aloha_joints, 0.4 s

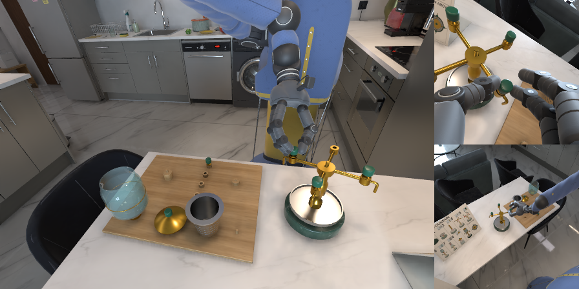R joints 121 21 -113 122 -56 -30 -123, 784 87 1001, 71 27 -64, 55 -79 27, 19, tips 0 -20 177, 15 27 178, -15 16 179. Torso joints 547. Base. Camera 1258 102 1343, -72 -36 -59, -40 92 -7
[2.114, 0.360, -1.968, 2.132, -0.969, -0.531, -2.152, 0.13, 0.000, -0.020, 0.177, 0.015, 0.027, 0.178, -0.015, 0.016, 0.179, 0.547, 0.000, 0.000, 0.000]

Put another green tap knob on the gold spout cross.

[2.114, 0.359, -1.969, 2.131, -0.968, -0.531, -2.153, 0.15, 0.000, -0.023, 0.177, 0.015, 0.030, 0.178, -0.015, 0.017, 0.179, 0.547, 0.000, 0.000, 0.000]
